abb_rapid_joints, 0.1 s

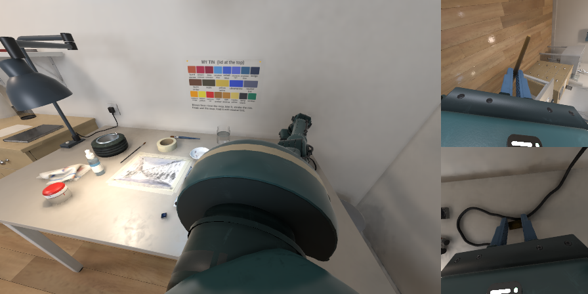R joints -46 59 116 26 38 -69 149, -108 -886 29, 13 -44 -89, -96 -27 -1, 28. L joints -10 43 34 137 53 -89 79, 396 395 147, 71 -2 -70, 64 -39 66, 8. Torso joints 287. Base. Head -74 33. Camera 53 -86 485, 23 -81 -55, -96 -27 0
T_ROB_R: MoveAbsJ [-46.3,58.9,115.5,25.7,37.5,-69.2,149.3], vmax, fine, tool0;
T_ROB_R: g_MoveTo 28.0;
T_ROB_L: MoveAbsJ [-9.7,42.7,34.3,136.8,52.9,-89.4,79.3], vmax, fine, tool0;
T_ROB_L: g_MoveTo 8.3;
Set_torso [287.4];
Set_base [0.0,0.0,0.0];
Set_head [-74.3,33.2];

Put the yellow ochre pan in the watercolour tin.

T_ROB_R: MoveAbsJ [-48.1,59.1,116.8,27.9,37.7,-71.7,150.6], vmax, fine, tool0;
T_ROB_R: g_MoveTo 0.0;
T_ROB_L: g_MoveTo 0.0;
Set_base [0.0,-0.1,0.0];
